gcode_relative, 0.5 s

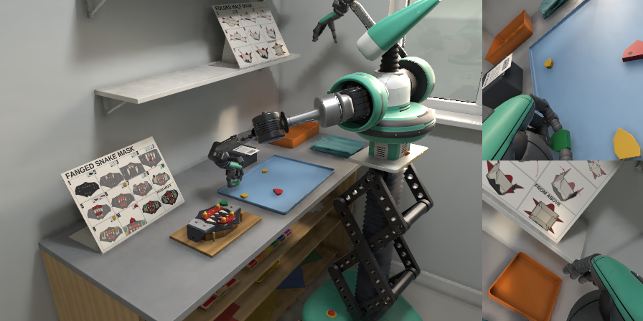R 509 -333 569, 0 0 -100, 99 10 0, 96, tips 15 -12 123, 21 106 124, 4 106 125, -13 107 122, -28 104 102. L 492 322 26, 0 -1 -100, -21 98 -1, 12, tips 18 -27 106, 17 -66 108, 6 -43 66, -10 -40 59, -21 -40 53. Base. Camera -637 1414 827, 65 -65 -40, -71 -70 -2

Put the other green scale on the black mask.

T2 G91 G1 X-12.1 Y29.0 Z25.0 A-0.2 B0.4 C16.8 S0.0
T2 M100 (middle) 0.0 -1.0 -2.0
T2 M100 (ring) -0.9 -1.0 -1.3
T2 M100 (little) -0.5 -1.3 -1.8
